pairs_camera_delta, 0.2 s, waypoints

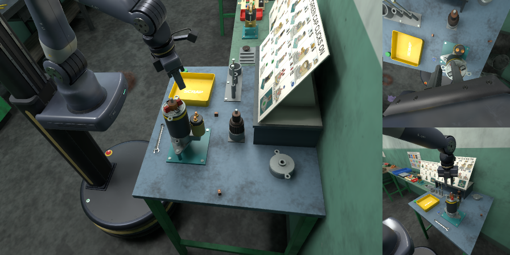R -35 -137 802, 30 57 77, 35 68 -64, 24. Base. Camera 793, -14 -63 -76

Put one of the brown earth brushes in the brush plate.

position x=+26 y=-3 z=+29 rotation rx=+0.5 ry=+2.7 rz=+5.5 | base forward=+0 left=+0 turn_left=+0.0
